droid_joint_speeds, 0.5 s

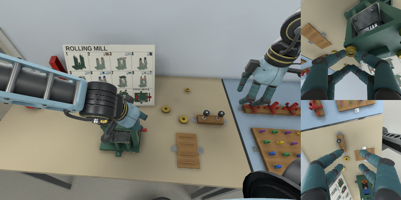R joints 137 101 -118 126 -86 108 58, 331 -401 1129, 1 0 -100, -86 50 0, 36, tips 19 -26 131, 19 26 131, -19 26 131, -19 -26 131. L joints 130 10 -128 121 -95 32 152, 396 -48 1051, 29 -33 -90, 76 65 1, 16, tips 19 16 129, 19 -16 130, -19 -4 128, -19 5 127. Torso joints 792. Base. Camera 126 -24 1485, 60 -17 -78, -28 -96 0

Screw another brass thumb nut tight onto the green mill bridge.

[0.00, -0.01, 0.00, -0.01, 0.00, -0.01, 0.00, 0.68, 0.000, 0.000, 0.000, 0.000, 0.000, 0.000, 0.000, 0.000, 0.000, 0.000, 0.000, 0.000, -0.90, 0.34, 0.71, -0.61, 0.95, 0.93, -3.27, 0.99, 0.000, 0.000, 0.000, 0.000, 0.000, 0.000, 0.000, 0.000, 0.000, 0.000, 0.000, 0.000, 0.000, 0.000, 0.000, 0.000]
